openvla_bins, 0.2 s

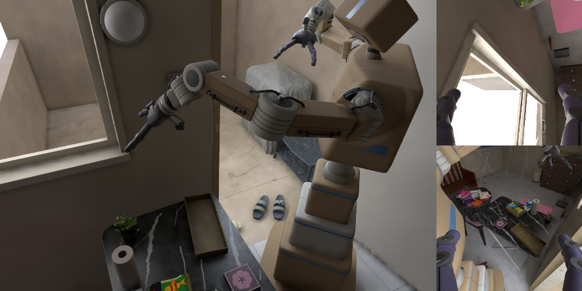R 293 -332 1162, -43 83 -34, -87 -29 40, 126, tips 0 -74 146, 0 74 147. L -252 -47 923, -72 42 55, -9 74 -67, 126, tips 0 75 146, 0 -74 147. Camera 1742, 1 -80 -60

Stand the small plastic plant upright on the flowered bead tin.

128 128 128 128 128 128 255 128 128 128 128 128 128 118 132 133 106 129 137 255 128 128 128 128 128 128
